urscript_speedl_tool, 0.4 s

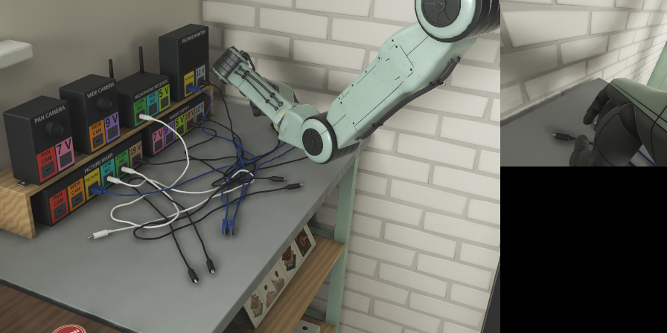R 78 649 1561, -4 85 53, 100 0 7, 10, tips 22 35 129, 23 77 131, 8 52 89, -13 48 80. Base. Camera 707, 1 46 89, 100 -2 0

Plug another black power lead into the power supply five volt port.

speedl(in_tool([-0.009, 0.001, 0.007, -0.14, 0.03, 0.25]), a=5)
rq_move(232)
set_thumb([0.000, 0.000, 0.000])
set_index([0.000, 0.000, 0.000])
set_middle([0.000, 0.000, 0.000])
set_ring([0.000, 0.000, 0.000])
set_base([0.000, 0.000, 0.000])
